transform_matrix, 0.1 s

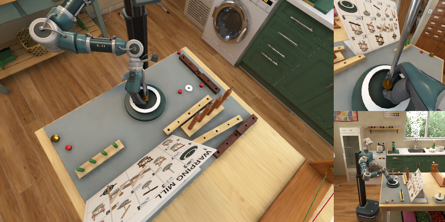R 523 -169 49, 33 27 -90, 64 -77 1, 24, tips 14 27 124, 24 67 126, 6 66 125, -10 42 56, -22 42 51. Base. Camera 882 -275 726, -35 24 -91, 40 91 9
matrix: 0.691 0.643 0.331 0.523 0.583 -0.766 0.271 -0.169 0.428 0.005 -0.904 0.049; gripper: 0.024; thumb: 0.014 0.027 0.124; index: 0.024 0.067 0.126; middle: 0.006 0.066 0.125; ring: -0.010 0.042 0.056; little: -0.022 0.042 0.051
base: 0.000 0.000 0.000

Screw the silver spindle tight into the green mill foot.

matrix: 0.765 0.533 0.362 0.523 0.484 -0.846 0.223 -0.169 0.425 0.005 -0.905 0.049; gripper: 0.009; thumb: 0.017 0.044 0.119; index: 0.023 0.057 0.123; middle: 0.006 0.058 0.122; ring: -0.011 0.042 0.056
